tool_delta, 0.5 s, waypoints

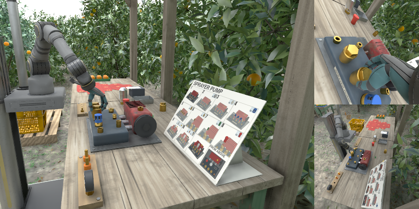R -280 293 953, -8 99 -6, 75 10 66, 36, tips 13 14 104, 20 62 105, 4 63 104. Base. Camera 412, 1 27 96, 100 -3 0

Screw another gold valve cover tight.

R499499500500514639485t502527492i498487497m501489497 B500500500
